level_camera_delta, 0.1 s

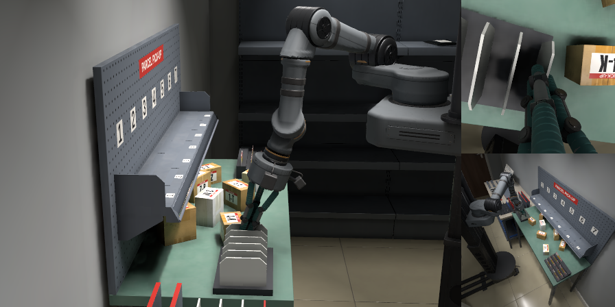R 36 633 1443, -35 94 2, -78 -30 56, 7. Camera 706, 0 29 96, 100 1 0

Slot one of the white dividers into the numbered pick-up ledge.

R499481501502501502493
